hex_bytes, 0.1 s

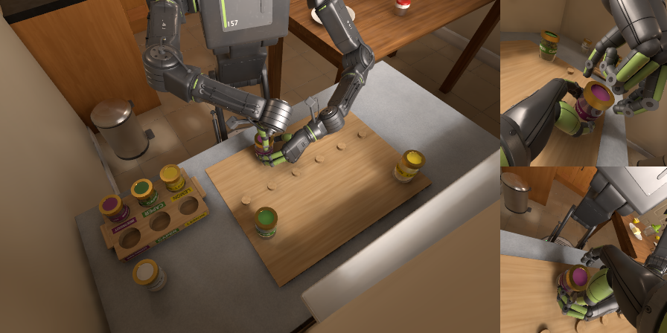R 13 686 567, 0 100 0, -12 0 99, 69, tips 15 5 124, 24 89 125, 6 88 126, -10 40 66, -21 39 60. L 22 756 569, -83 49 26, 30 0 95, 52, tips 15 -15 124, 24 -82 126, 7 -82 125, -10 -43 56, -22 -41 51. Base. Camera 1650, -3 83 55, 100 4 0

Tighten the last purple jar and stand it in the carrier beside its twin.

8037F68248008008007E180084D8008007B38008007B38008008008008008008008008008008008008009C5800800800800800800800800800800800800800800800800800800
